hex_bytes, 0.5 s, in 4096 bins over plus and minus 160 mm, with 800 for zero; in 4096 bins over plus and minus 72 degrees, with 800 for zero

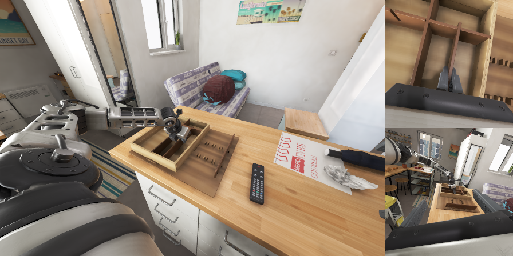R 324 188 128, -82 7 57, 50 -42 76, 110. L -48 436 529, 23 88 41, 87 0 -49, 5. Base. Camera 472, 0 56 83, 100 0 0

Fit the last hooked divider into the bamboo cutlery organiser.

8008008008008008000008058017EF800800800CBF800800800
